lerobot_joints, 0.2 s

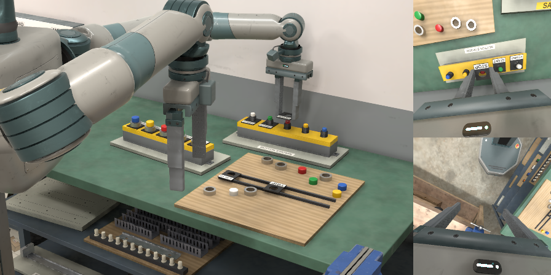R joints 113 39 -87 115 -66 98 -102, 495 -165 311, 0 0 -100, 0 100 0, 128. L joints 82 75 -80 74 87 -92 70, 549 685 109, 0 0 -100, -95 32 0, 42. Torso joints 709. Base. Camera 807 -1221 820, -24 89 -38, 97 25 0
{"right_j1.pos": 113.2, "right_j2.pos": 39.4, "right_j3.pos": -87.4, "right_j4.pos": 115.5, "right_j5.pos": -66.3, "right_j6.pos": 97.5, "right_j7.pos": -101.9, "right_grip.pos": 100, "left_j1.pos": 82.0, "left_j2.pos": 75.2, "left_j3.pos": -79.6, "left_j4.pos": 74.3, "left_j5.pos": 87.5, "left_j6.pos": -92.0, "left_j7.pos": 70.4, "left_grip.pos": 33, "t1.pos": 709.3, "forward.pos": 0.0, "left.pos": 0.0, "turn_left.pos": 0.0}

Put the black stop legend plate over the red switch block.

{"right_j1.pos": 113.2, "right_j2.pos": 39.4, "right_j3.pos": -87.4, "right_j4.pos": 115.5, "right_j5.pos": -66.3, "right_j6.pos": 97.5, "right_j7.pos": -101.9, "right_grip.pos": 100, "left_j1.pos": 81.1, "left_j2.pos": 75.2, "left_j3.pos": -79.8, "left_j4.pos": 74.3, "left_j5.pos": 87.4, "left_j6.pos": -90.9, "left_j7.pos": 70.6, "left_grip.pos": 25, "t1.pos": 709.4, "forward.pos": 0.0, "left.pos": -0.1, "turn_left.pos": 0.0}
